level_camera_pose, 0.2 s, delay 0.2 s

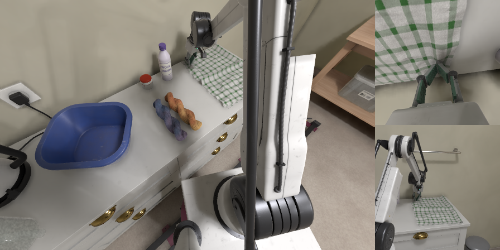R 13 549 778, -18 96 22, -78 0 -62, 3. Camera 1386, 0 86 52, 100 0 0
R503637444482596522422500438003

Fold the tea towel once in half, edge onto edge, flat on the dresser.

R502633450478593530420500440000
